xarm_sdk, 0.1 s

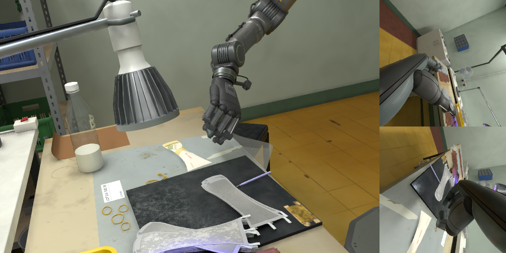R 499 -581 853, 46 -42 -78, 65 76 -3, 6, tips 21 39 128, 21 73 129, 7 52 89, -12 48 79, -26 47 71. L 673 370 973, 47 -86 17, -87 -43 23, 114, tips 18 13 147, 25 -124 148, 5 -124 149, -15 -125 145, -33 -123 122. Camera 1281 -156 1276, -78 -48 -39, -48 87 -12
right.set_servo_cartesian([499.2, -581.0, 853.0, -177.8, 38.4, 140.5])
right.set_gripper_position(42)
right.move_thumb(20.7, 39.0, 128.1)
right.move_index(21.3, 73.3, 129.3)
right.move_middle(7.4, 51.6, 88.8)
right.move_ring(-11.5, 48.0, 78.9)
right.move_little(-25.5, 46.8, 71.4)
left.set_servo_cartesian([673.0, 369.7, 973.0, 53.3, -73.4, 64.3])
left.set_gripper_position(850)
left.move_thumb(17.9, 12.6, 147.0)
left.move_index(25.1, -124.1, 148.4)
left.move_middle(4.7, -124.5, 149.1)
left.move_ring(-14.9, -125.3, 144.7)
left.move_little(-33.4, -123.0, 122.4)

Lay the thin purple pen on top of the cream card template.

right.set_servo_cartesian([508.5, -557.1, 852.9, -177.8, 33.7, 148.0])
right.set_gripper_position(44)
right.move_thumb(20.6, 39.2, 127.4)
right.move_index(21.2, 73.7, 129.5)
right.move_middle(7.1, 51.6, 89.2)
right.move_ring(-11.6, 47.4, 79.1)
right.move_little(-25.3, 46.8, 71.6)
left.set_servo_cartesian([672.9, 369.9, 973.0, 53.1, -73.4, 64.5])
